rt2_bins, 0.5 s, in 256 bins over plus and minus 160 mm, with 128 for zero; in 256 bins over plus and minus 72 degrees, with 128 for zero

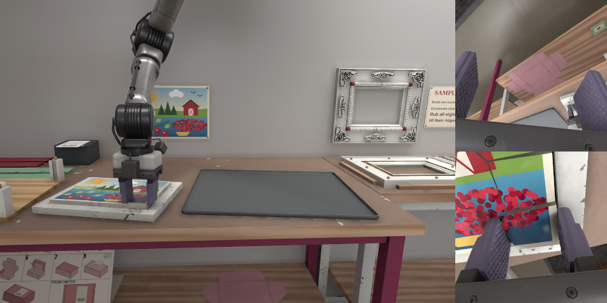R 209 -301 40, 0 0 -100, -62 79 0, 48. L 525 -64 276, 0 0 -100, 0 -100 0, 94. Base. Camera 530 309 292, -68 -70 -21, -71 70 1

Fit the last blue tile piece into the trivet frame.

0 127 128 135 128 128 128 85 128 128 128 128 128 128 0 128 128 128
